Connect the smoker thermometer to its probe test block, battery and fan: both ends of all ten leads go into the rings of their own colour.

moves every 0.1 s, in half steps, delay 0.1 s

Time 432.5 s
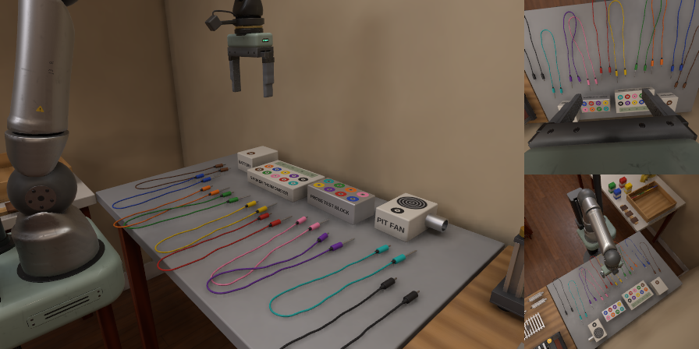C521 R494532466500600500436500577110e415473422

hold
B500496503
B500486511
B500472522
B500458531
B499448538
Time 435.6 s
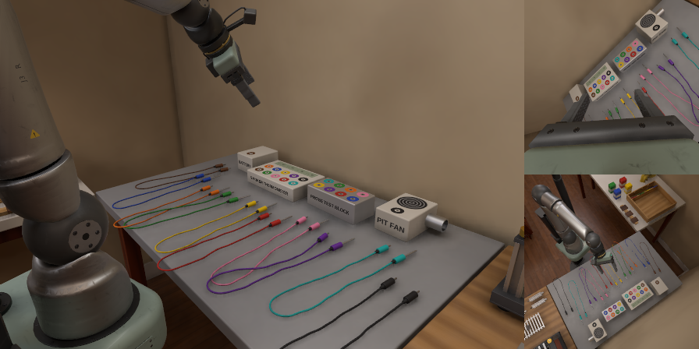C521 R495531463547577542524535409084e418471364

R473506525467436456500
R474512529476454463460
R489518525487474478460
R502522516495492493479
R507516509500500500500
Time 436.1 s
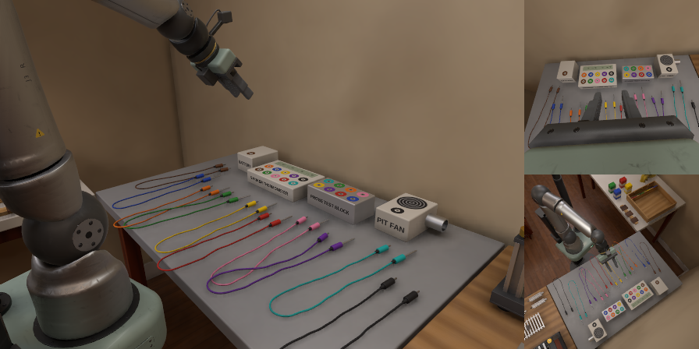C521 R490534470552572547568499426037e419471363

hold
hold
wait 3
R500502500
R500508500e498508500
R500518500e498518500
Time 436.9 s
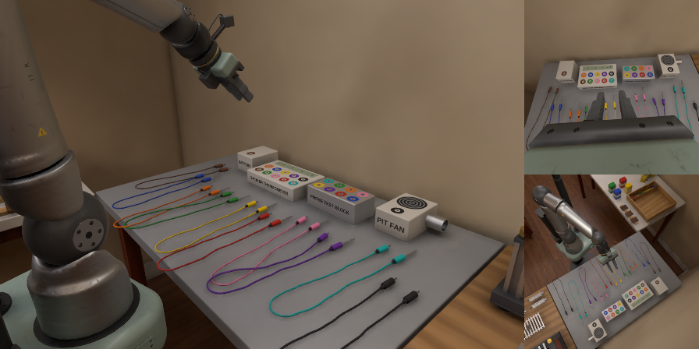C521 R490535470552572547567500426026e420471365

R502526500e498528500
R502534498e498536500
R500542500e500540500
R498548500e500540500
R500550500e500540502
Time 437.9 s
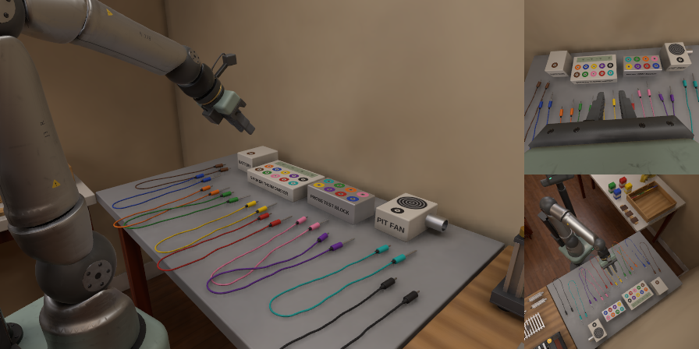C521 R490556470552572547567500426026e420490365

R500542500e500540500
R500540500e500540500
R500538500e498540498
R500538500e500540500
R500540500e500540500
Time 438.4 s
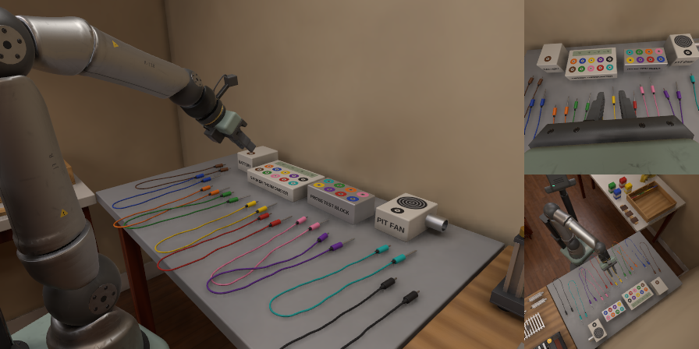C521 R490567470552572547567500426026e420501365

R500542500e500540500
R500540500e500540500
R500540500e500540500
R500538500e500540498
R500538500e500540498
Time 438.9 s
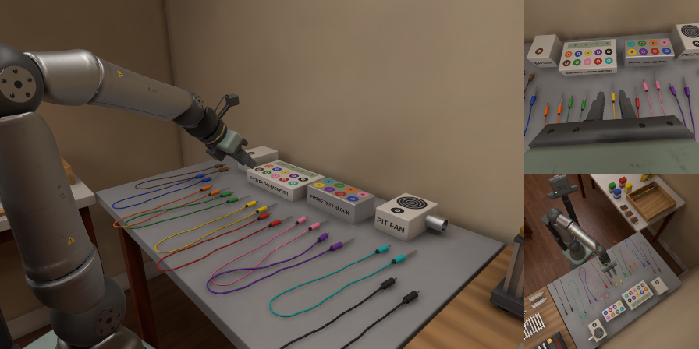C521 R490578470552572547567500426026e420512365

R500538500e498540500
R500540500e498540500
R500540500e500540500
R500540500e500540500
R500540500e500540500
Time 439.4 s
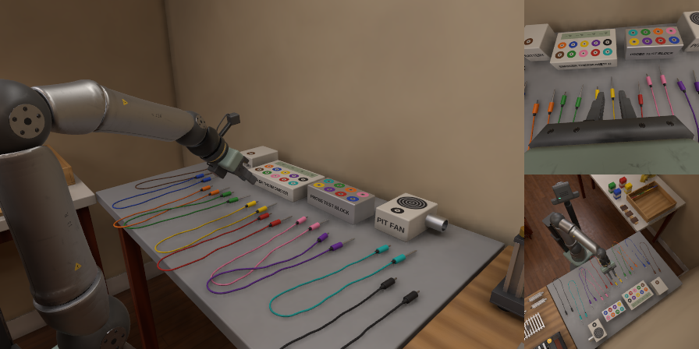C521 R490589470552572547567500426026e420523365

R500540500e500540498
R500536500e500540498
R500528500e499540496
R500520500e498532498
R500512500e500516498
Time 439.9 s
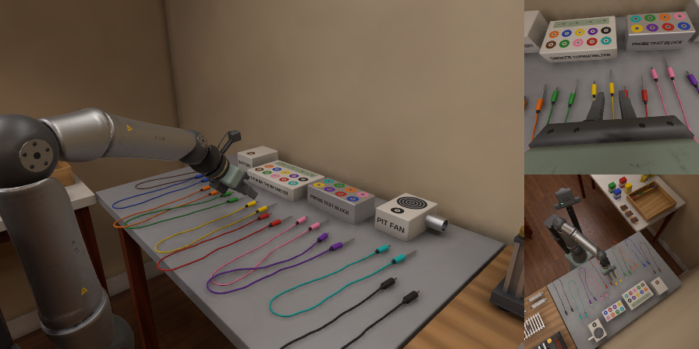C521 R490599470552572547567500426026e420534365

Re500504500
hold
hold
R505506505502500498500
R511514509507500495500
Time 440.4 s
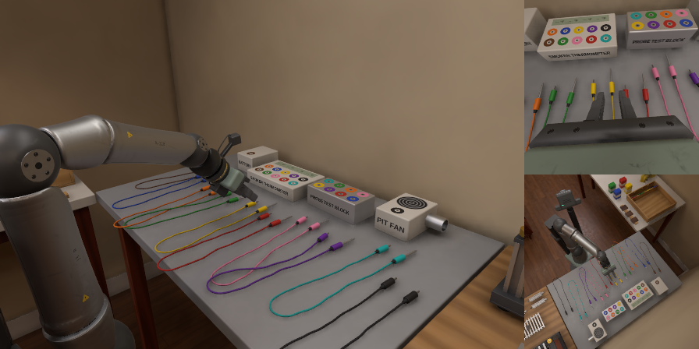C521 R490600470552572547567500426026e420536365

R518524514512502487500
R522534519516502482500
R523544525514500486500
R519546523507500491500
R512536514502500496500
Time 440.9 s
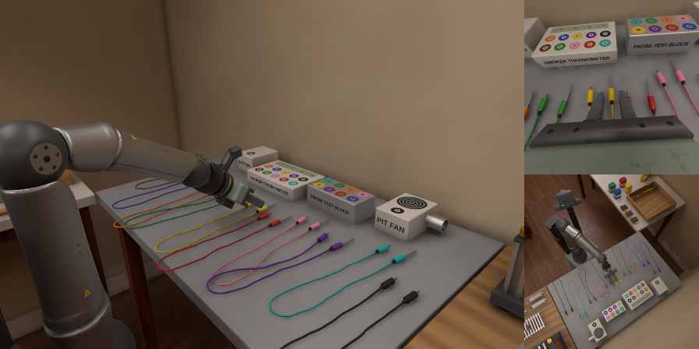C521 R495608475559561553567500425026e420536371

R505524507502498500495
R502514502
R500510500500500500479
hold
hold
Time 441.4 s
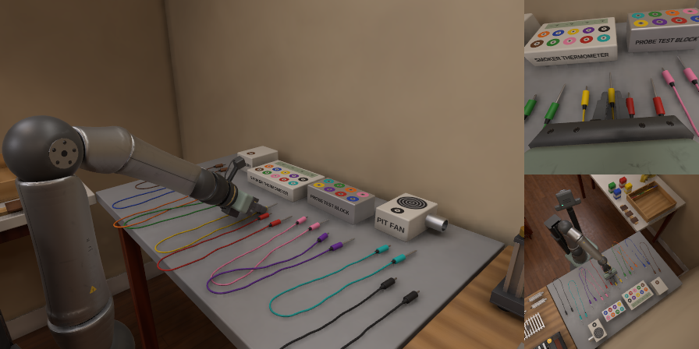C521 R498613476560558554567500426012e423536375

hold
hold
hold
R496500501499500506500
R494490499500500512500
R494484497502502516500
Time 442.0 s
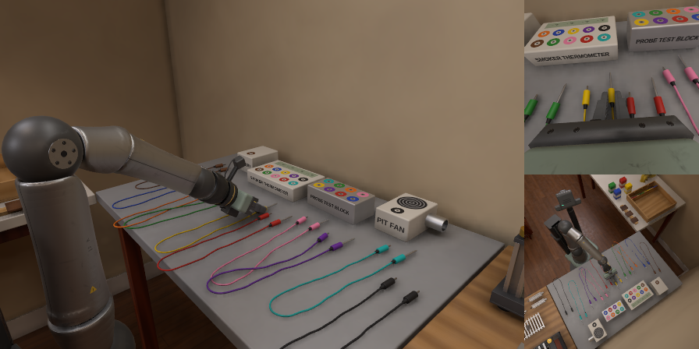C521 R497613476559560554567502425012e423536375

R497482496501504522500
R496484498501504524500
R496484498503504527500
R496484498503504527500e517500490
R497482496504512535500e519500492
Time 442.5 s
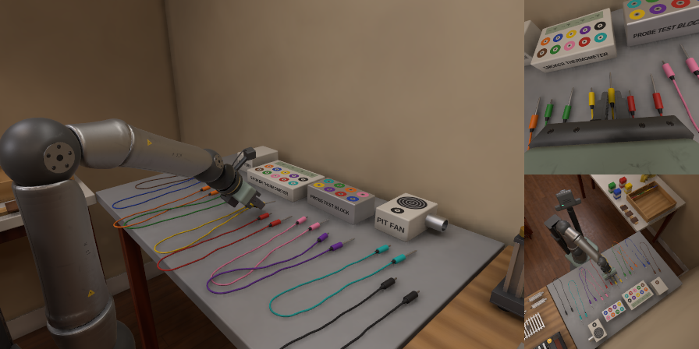C521 R496608475547570554562517423012e424536372

R495472491507526559500
R493462489510540578500
R493460493514552582500
R495462493514562580500
R501464494517568577500
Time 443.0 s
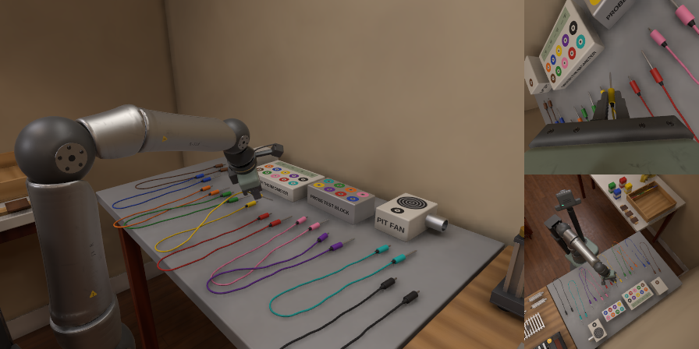C521 R495599473515585551510550414012e428536373

R505464495517570571500
R511464495516572568500
R519464496514574568500
R528462500510576568500
R538458503506578565500
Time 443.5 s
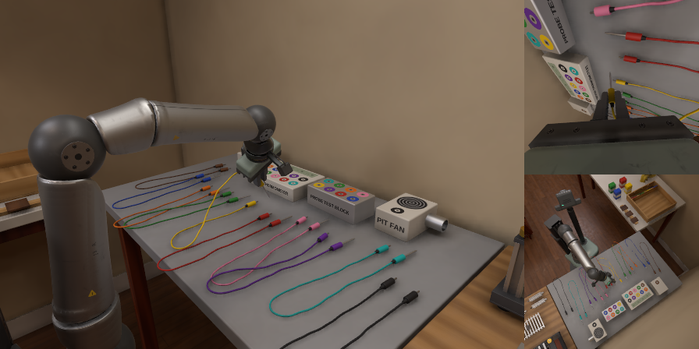C521 R498589472497580560425538446012e431536376

R555456509499582558500
R573454513492584545500
R586456521493578527500
R597460532497564512500
R607472546500536504500
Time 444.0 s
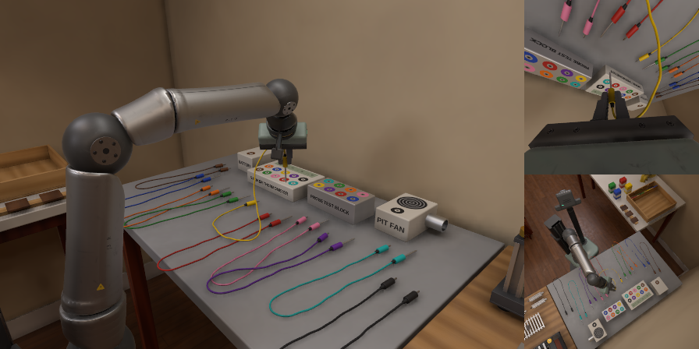C521 R516577475509581558401501515012e438537386

R606492552
R583522543
R553540529
R524538515
R505528505
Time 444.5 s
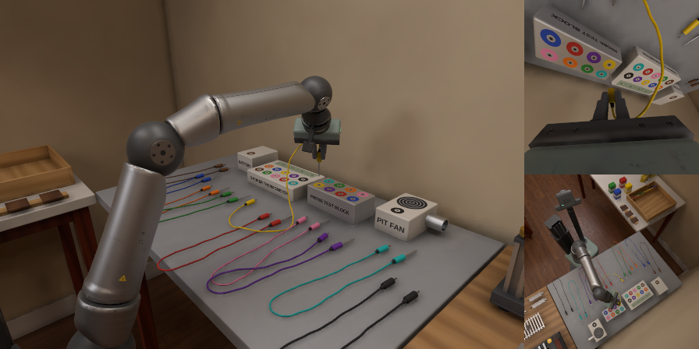C521 R538580486514581557403500524012e454545404

R498514500
hold
hold
hold
hold
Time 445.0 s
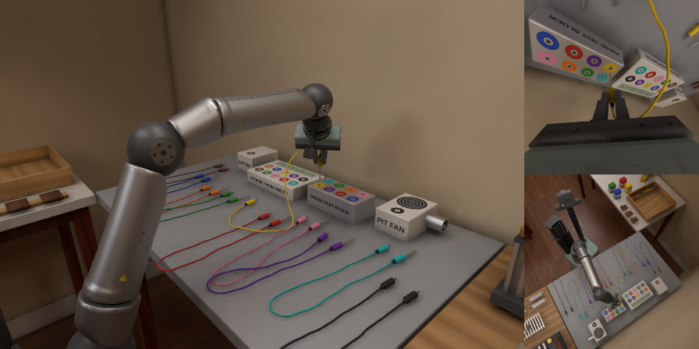C521 R538583486514581557403500524012e454546404

R498510500
R496518500
R496518500
R498514500
R500514500
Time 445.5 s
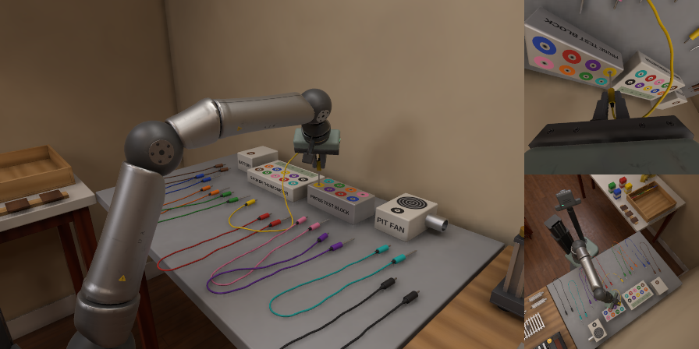C521 R537586486514581557403500524012e453545403

R500518500
R500526500
R500534500
R500538500
R500548500
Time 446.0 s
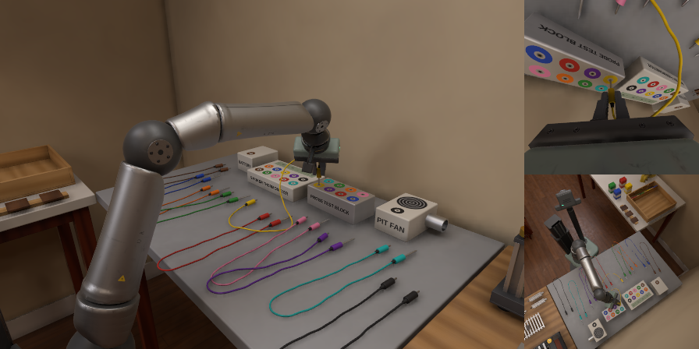C521 R537592486515580558403500524012e453545403

R500554502494500503500
R500558504489500505500
R500538504492500503500
R500530502
R498518502496498503500
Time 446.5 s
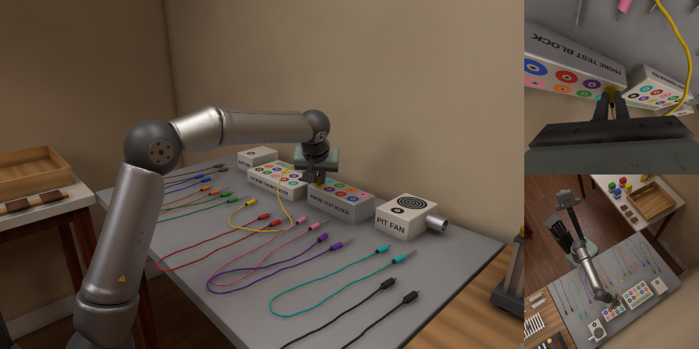C521 R538597486515581557403501525012e453545403

R498504500498498502500
R498502500
hold
hold
R498502500500500502510
R498502500500500502507
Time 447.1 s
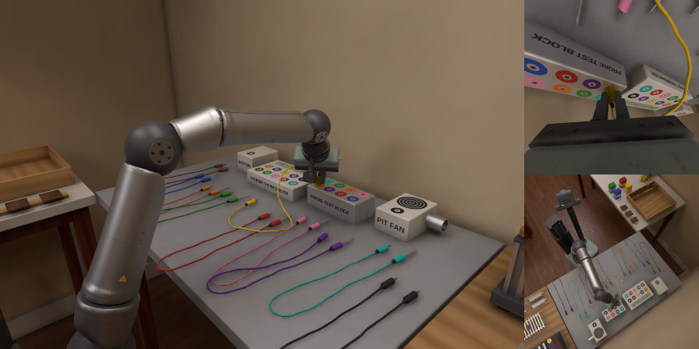C521 R538597486515581557403500524012e453545403

hold
R500498500498500500500
R500494496
R497484492
R495462479
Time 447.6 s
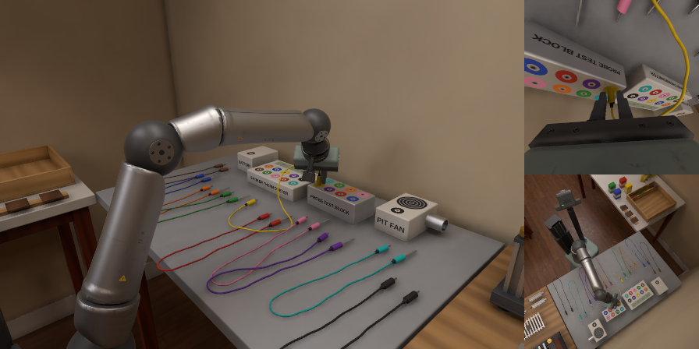C521 R537596485514581557403500524019e453545403

R493440463
R482424449498488486503
R467418441491466461500
R440428450481452439504
R409456472469450426500
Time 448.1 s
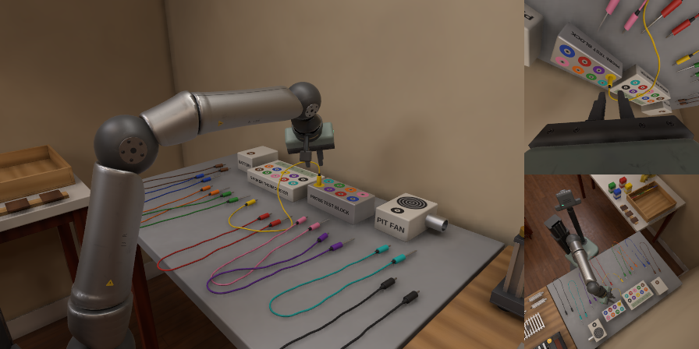C521 R531578473521580556402521508026e446540393

R390480494459450422500
R392492507453446428500
R406500510450440435500
R416502512449432441500
R426506513452426450500
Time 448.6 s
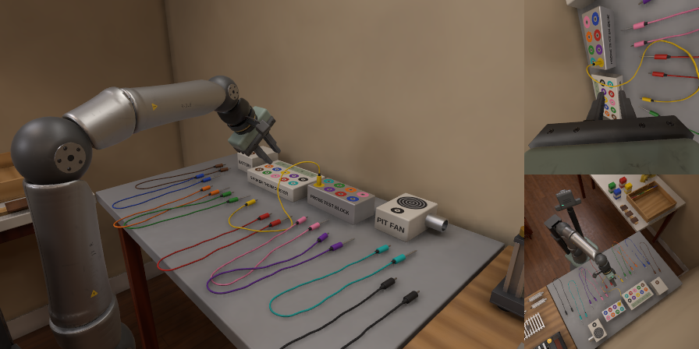C521 R504574473549576543448565445026e427536373

R432512516453422454500
R434520516457418454500
R436532516459418455500
R446550515459420455500
R462570515458424452500
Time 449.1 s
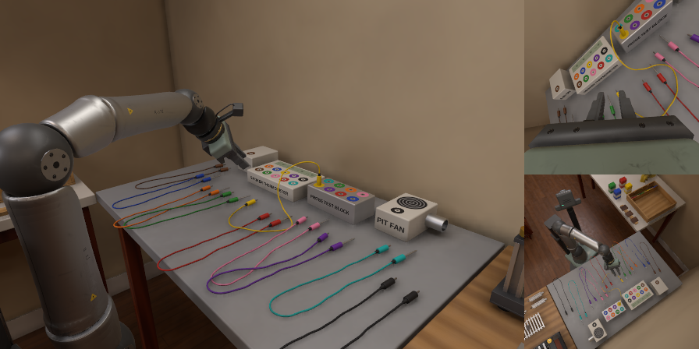C521 R485579477548573549532537413026e424536365

R480580514463436457500
R495582511474456468500
R503570508484476482500
R503548504493492493500
R502526502
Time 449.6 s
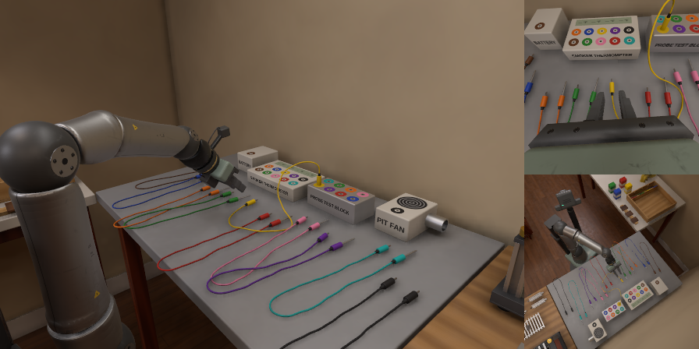C521 R482599481548572551572500431026e425536367

R500510500
hold
R500500500
hold
R504502502502500498500
R507506507504500497500
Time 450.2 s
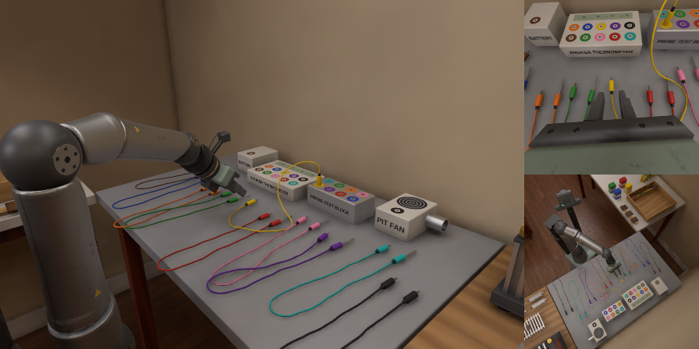C521 R482602481548572550572500431026e426536369

R512514514507504491500
R522524521514508484500
R523532525516506484500
R521540527511502489500
R516536520507502495500
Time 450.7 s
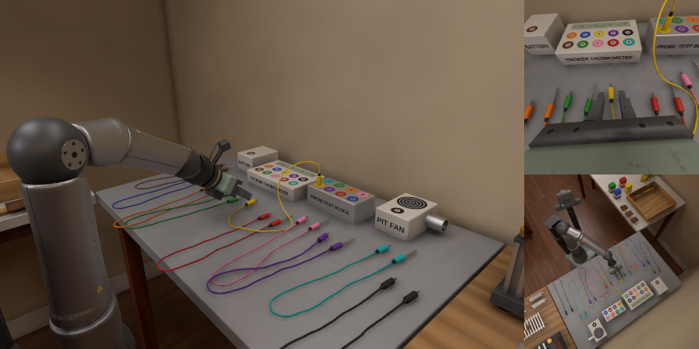C521 R486607485557562554569500428026e426536374

R509528509
R504516502502500500495
R502510502
R500506500500500500479
hold
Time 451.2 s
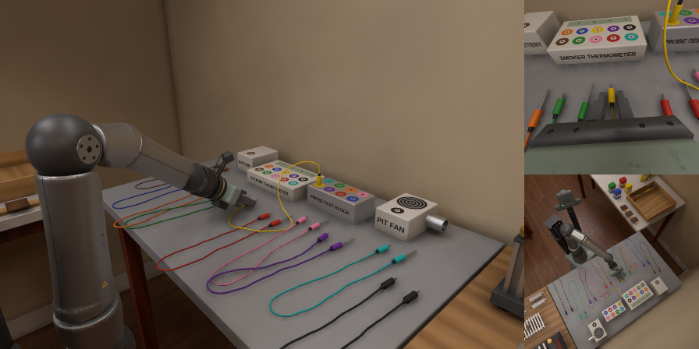C521 R489613488559558556569501428021e428536380

hold
hold
R496500501500500504500
R492490497499500508500
R493482495500500516500
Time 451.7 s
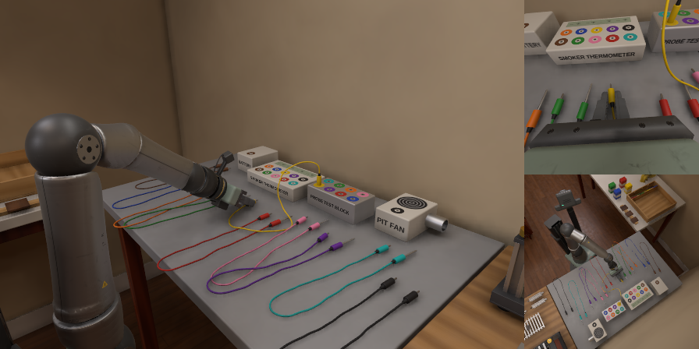C521 R489613488559559556569501427012e428536380

R495480493502504529500
R497482494504508535500
R493480493505508537500
R493480493506512545500
R493476493509522558500
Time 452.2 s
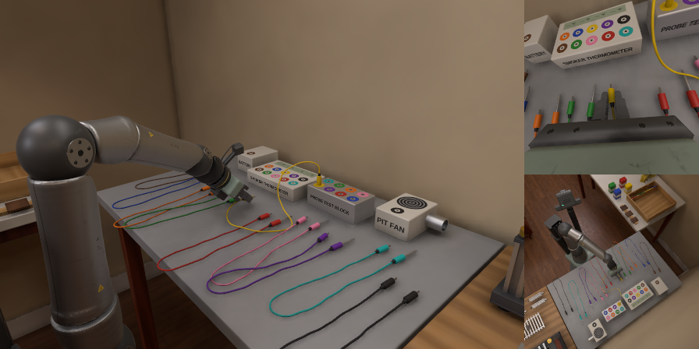C521 R487608486544571555563520425012e427536375

R493474495512532568500
R494472497517542575500
R496470500518552581500
R501472504520560581500
R507474511520564579500
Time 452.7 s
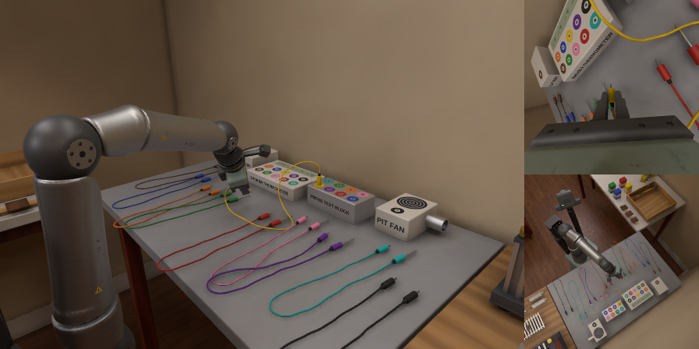C521 R486601484513581557509556418012e430536377

R510476515521566577500
R512478518521566577500
R515478522517566577500
R520476531512566578500
R529474542509570572500
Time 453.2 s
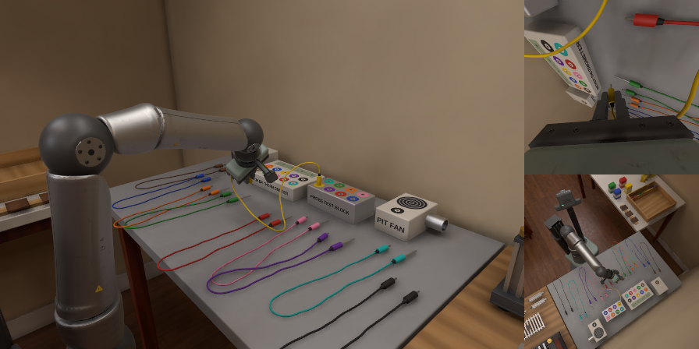C521 R489594489495571570424543451012e433536381

R540472551504576563500
R550472565505574541500
R561476576506564519500e501510555
R570480583495540505500
R577490590479516503500
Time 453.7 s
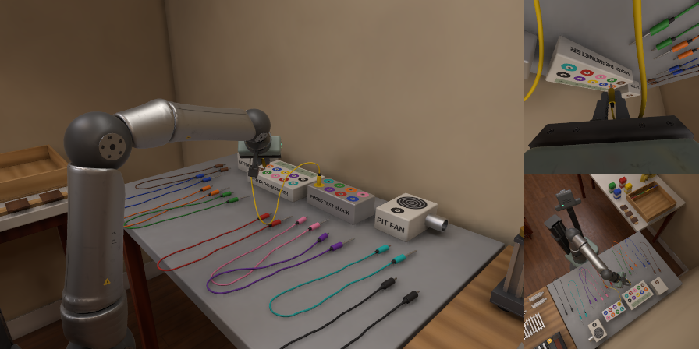C521 R501587504511565575401500514012e436538393

R569516575471504504500
R546542552471500504500
R523544527479500503500
R509538509
R500520500
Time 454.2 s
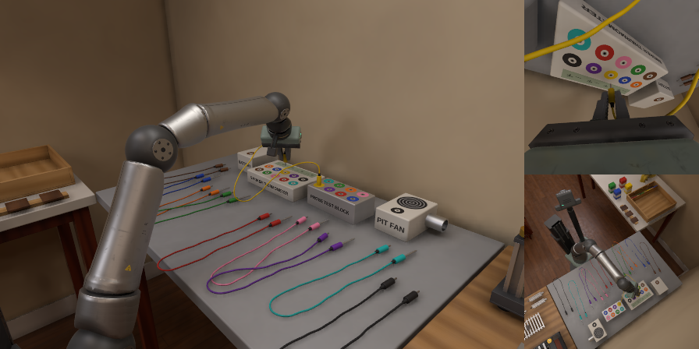C521 R516592521512581558402500521012e447552421

R500508500500500500500
hold
hold
hold
R496504500
R494508499
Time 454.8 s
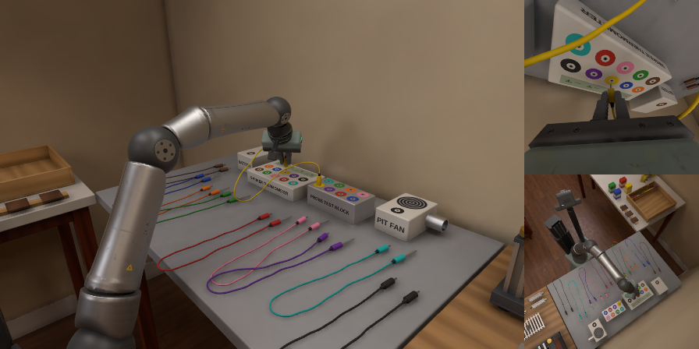C521 R516595521512581558402500521012e447552422

R494510499
R498514500
R500516500
R500518500
R500526500498500502500
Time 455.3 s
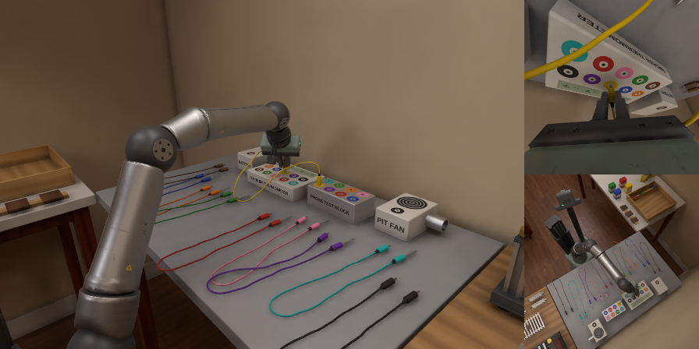C521 R515598521513580558402500521012e446551421

R500532502494500501500
R500530502
R500534504
hold
R500524502494500503500
